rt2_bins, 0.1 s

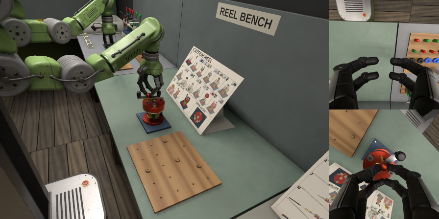R 511 -73 161, 0 1 -100, -63 78 1, 12, tips 19 -14 146, 18 14 146, -18 6 143, -18 -5 142. L 448 400 204, 0 0 -100, 0 100 0, 22, tips 18 19 130, 18 -19 131, -18 -19 131, -18 19 131. Base. Camera 229 -758 588, 38 73 -57, 90 -43 6

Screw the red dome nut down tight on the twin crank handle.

0 129 125 128 128 128 86 255 128 127 128 128 129 128 128 129 128 128 127 128 128 128 128 128 128 128 210 128 128 128 128 128 128 128 128 128 128 128 128 128 128 128
